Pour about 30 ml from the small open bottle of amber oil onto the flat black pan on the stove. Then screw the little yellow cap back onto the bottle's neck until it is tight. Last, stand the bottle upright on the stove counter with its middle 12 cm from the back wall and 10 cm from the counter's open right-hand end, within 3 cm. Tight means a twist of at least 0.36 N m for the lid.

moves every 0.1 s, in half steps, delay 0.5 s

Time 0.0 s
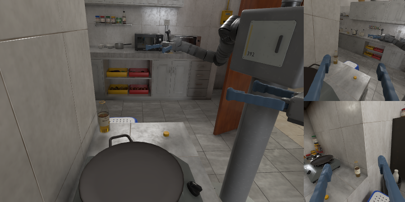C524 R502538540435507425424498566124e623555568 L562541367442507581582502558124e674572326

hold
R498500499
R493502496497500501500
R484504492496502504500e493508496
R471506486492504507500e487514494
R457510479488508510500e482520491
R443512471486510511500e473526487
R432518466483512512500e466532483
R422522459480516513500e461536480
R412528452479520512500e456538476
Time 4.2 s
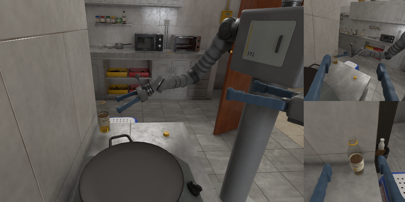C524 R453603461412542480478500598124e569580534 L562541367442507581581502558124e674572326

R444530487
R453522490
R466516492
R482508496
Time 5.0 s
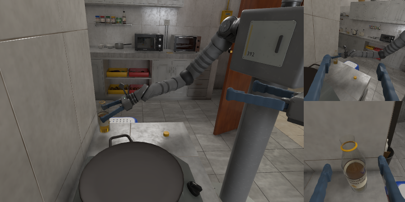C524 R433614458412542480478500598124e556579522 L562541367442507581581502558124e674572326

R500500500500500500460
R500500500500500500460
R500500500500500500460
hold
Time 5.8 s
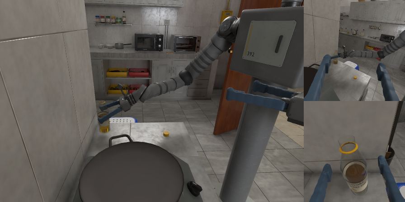C524 R430615457412542480478500598124e554578520 L562541367442507581581502558124e674572326

hold
hold
hold
Re485484517
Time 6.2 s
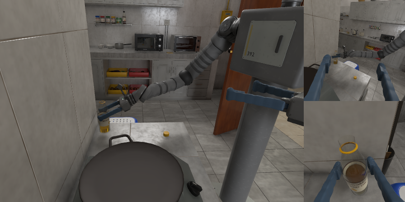C524 R430615457412542480478500598068e554578520 L562541367442507581581502558124e674572326

Re470468530
Re460456536
Re459452533
Re458452530
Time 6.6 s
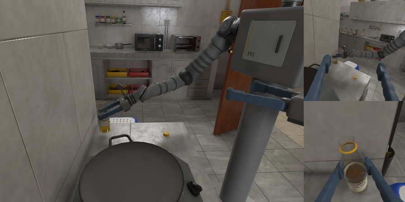C524 R430615457412542480478500598052e554578520 L562541367442507581581502558124e674572326

R500500500e458450526
Re458450521
Re460450518
Re460450513
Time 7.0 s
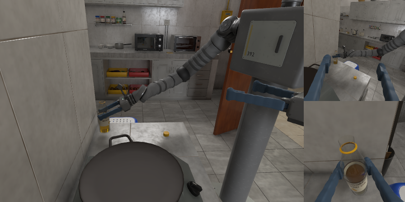C524 R430615457412542480478500598052e550574524 L562541367442507581581502558124e674572326

R501494498e463452511 L500500500501500498460
R504474491e472460511 L503500499500498491460
R511446479 L504502496501496480460
R519416462498500499500 L508502493502494470500
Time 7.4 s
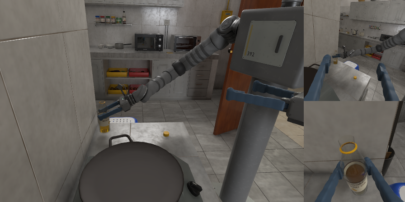C524 R431615457412542480478500598052e543565529 L562541367442507581581502558124e674572326

R526398448496498498500 L510502494503492463500
R534398432491498496500 L511504492503492459460
R540404420487496491500 L511504492503492459483
R547416405483494489500 L511504492503492459500
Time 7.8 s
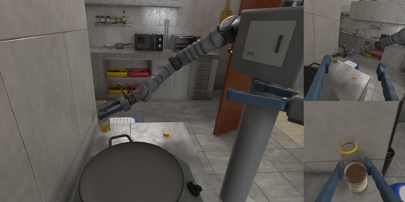C524 R431613456411542480478500598052e537557531 L562541367442509581581499558124e674572326

R550420400481492488500 L511502492503492459500
R551424398479492487500 L511502492503490459500
R552424396479494487500 L511502492503488459500
R554426397479494487500 L511502492503486459500
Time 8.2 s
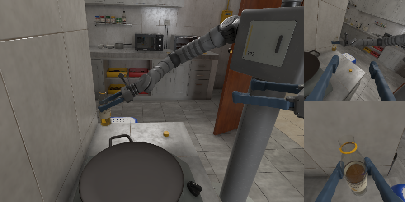C524 R435598448412543479478502597052e534553532 L564541366441519579577483561084e676566321

R554426397479494487500 L512504490502484461500
R554430397479492487500 L512504490502484461500
R555434395479492487500 L513502493501482462500e496456473
R556450392479494487500 L511502492499482462500e492452471
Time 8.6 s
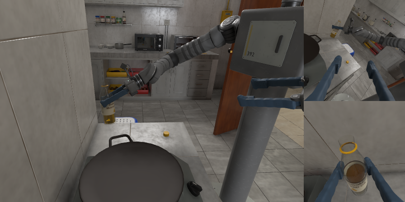C524 R444584431417547471475515596052e530551527 L565542364444532576567463565070e677558314

R558466388479494487500 L512502490499482462500
R562486386479494487500 L512504490500480460500
R564498385481494488500 L512504490501480462500
R566506381481492488500 L511502492500478464500
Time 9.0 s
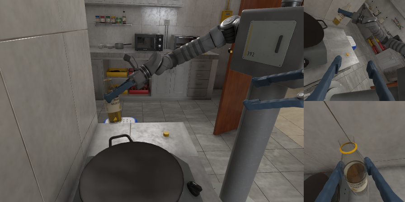C524 R453571413422549462473528592052e527552518 L567542363447545572550448569070e677549308

R569508380481492488500 L512502490499476466500
R569508380479492487500 L512502490497474465500
R568508382479494487500 L512502490496474467500
R566508381479494487500 L512502490496474467500
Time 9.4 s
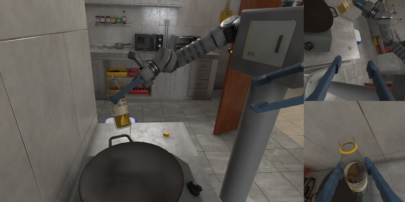C524 R465565391428549452472543586052e525554504 L570543361452558565525438574070e676540303

R568508382481494488500 L513502491496474467500
R568508382481494488500 L512502490496472467500
R567508384481494488500 L512500490497474470500
R564508386479494487500 L510500494497478474500
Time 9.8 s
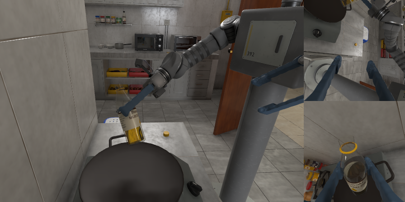C524 R476566370433548443472555579052e528558488 L572543359456569558500435576070e674530299

R559510395479496485500 L506500496498486481500
R548516412479500480500 L504500497498492490500
R536520433476506477500 L501500498
R521524457476512472500
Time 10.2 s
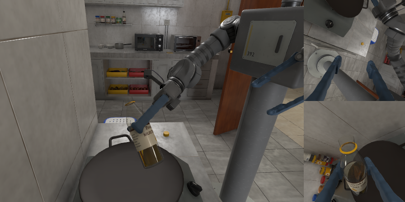C524 R488568349439546436474565571052e533561473 L574544358463578550474440576070e671521296

R512528472475516470500e531516478
R503526481474518467500e529516483
R501526485474520467500e530516484
R498522486474520467500
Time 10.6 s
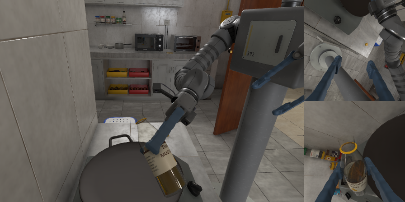C524 R498570331444543430480576562052e540562459 L575544357467583546461444573070e667521295

R497520487475518470500
R496516491478516473500
R497508492482514478500
R498504495487510482500
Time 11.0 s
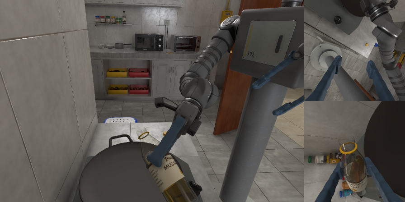C524 R500575325445542428501586550052e546564454 L575544357467583545461444573070e667521295

R500500496492506489500
hold
hold
R500500500498500499500
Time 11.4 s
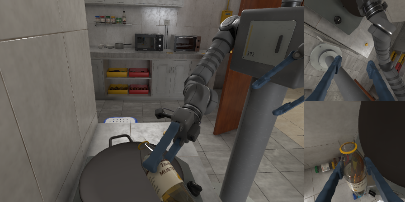C524 R499578323445542428520590538052e551567451 L575544357467583546461444573070e667521295

hold
hold
hold
hold
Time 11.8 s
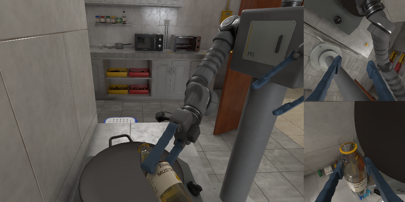C524 R499579323444542428529591531052e553568449 L575544357467583546461444573070e667521295

hold
hold
hold
hold
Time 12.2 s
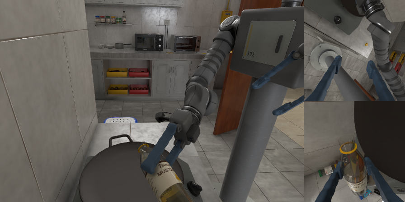C524 R499579323445542428529591531052e554568449 L575544357467583546461444573070e667521295

hold
hold
hold
hold
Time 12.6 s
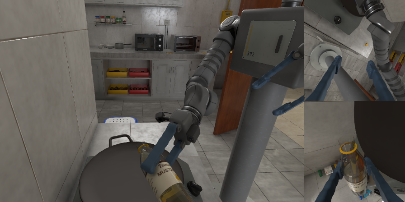C524 R499579323445542428529591531052e554568449 L575544357467583546461444573070e667521295

hold
hold
hold
hold
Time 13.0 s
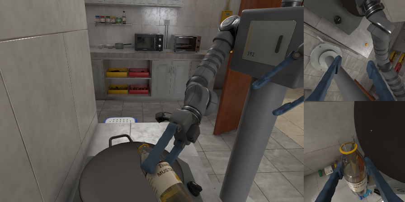C524 R499579323445542428529591531052e554568449 L575544357467583546461444573070e667521295

R498498499496502494500
R498498499494506490500
R496498498490506488500
R497500496492506489500
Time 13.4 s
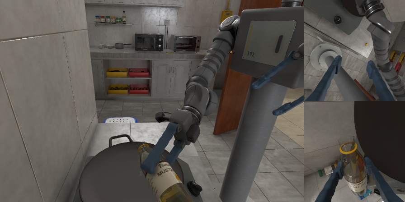C524 R499579323445542428529591531052e554568449 L575544357467583546461444573070e667521295

R496500498493504492500
hold
hold
hold
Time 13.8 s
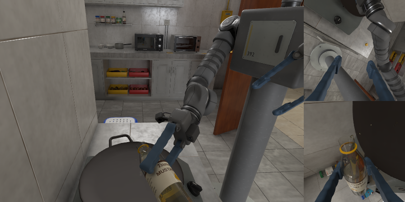C524 R499579322445543428533590528052e554568449 L575544357467583546461444573070e667521295

hold
hold
hold
hold
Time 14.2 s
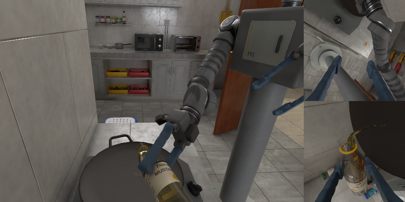C524 R498579322445542428537590524052e555568448 L575544357467583546461444573070e667521295

hold
hold
hold
hold
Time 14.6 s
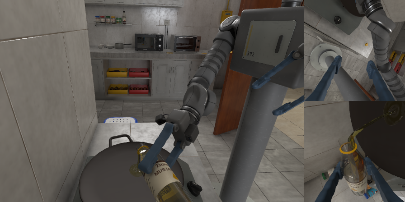C524 R498579322445542428537590524052e555568448 L575544357467583546461444573070e667521295

hold
hold
hold
hold
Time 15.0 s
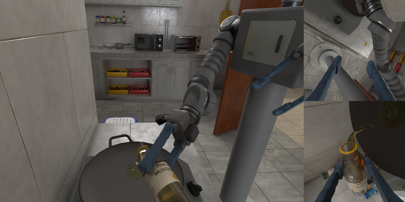C524 R498579322445542428537590524052e555568448 L575544357467583546461444573070e667521295

hold
hold
hold
hold
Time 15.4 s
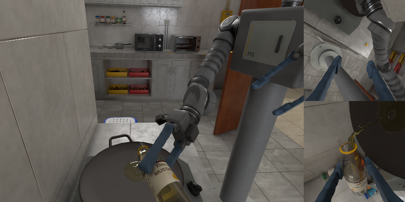C524 R498579322445542428537590524052e555568448 L575544357467583546461444573070e667521295

hold
hold
hold
hold
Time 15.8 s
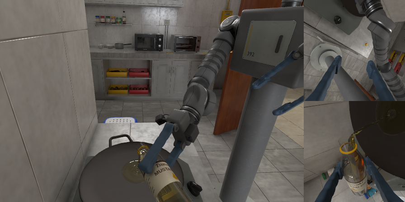C524 R498579322445542428537590524052e555568448 L575544357467583546461444573070e667521295

hold
hold
hold
hold
